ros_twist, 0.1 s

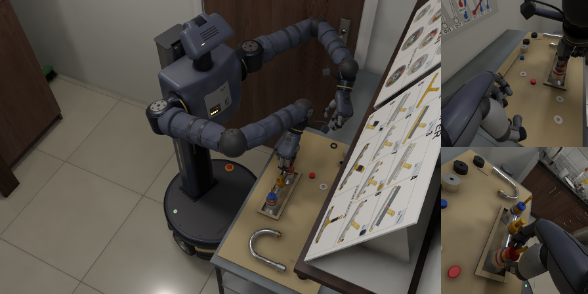R 462 29 99, 2 0 -100, 18 -98 0, 22, tips 16 27 124, 23 63 125, 6 64 124, -10 43 56, -22 42 51. L 457 252 140, -23 -44 -87, -88 47 0, 25, tips 16 -19 106, 16 -75 108, 6 -43 74, -10 -40 66, -21 -39 59. Base. Camera 1143 -833 1556, -49 40 -77, 69 73 -7

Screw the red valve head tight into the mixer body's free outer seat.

right_twist: {linear: {x: 0.000, y: 0.000, z: 0.000}, angular: {x: 0.00, y: 0.01, z: -0.75}}
right_gripper: {position: 0.006}
right_thumb: {thumb_x: 0.000, thumb_y: 0.000, thumb_z: 0.000}
right_index: {index_x: 0.000, index_y: 0.000, index_z: 0.000}
right_middle: {middle_x: 0.000, middle_y: 0.000, middle_z: 0.000}
right_ring: {ring_x: 0.000, ring_y: 0.000, ring_z: 0.000}
right_little: {little_x: 0.000, little_y: 0.000, little_z: 0.000}
left_twist: {linear: {x: 0.000, y: 0.000, z: 0.000}, angular: {x: 0.00, y: 0.00, z: 0.00}}
left_gripper: {position: 0.025}
left_thumb: {thumb_x: 0.000, thumb_y: 0.000, thumb_z: 0.000}
left_index: {index_x: 0.000, index_y: 0.000, index_z: 0.000}
left_middle: {middle_x: 0.000, middle_y: 0.000, middle_z: 0.000}
left_ring: {ring_x: 0.000, ring_y: 0.000, ring_z: 0.000}
left_little: {little_x: 0.000, little_y: 0.000, little_z: 0.000}
cmd_vel: {linear: {x: 0.000, y: 0.000}, angular: {z: 0.00}}
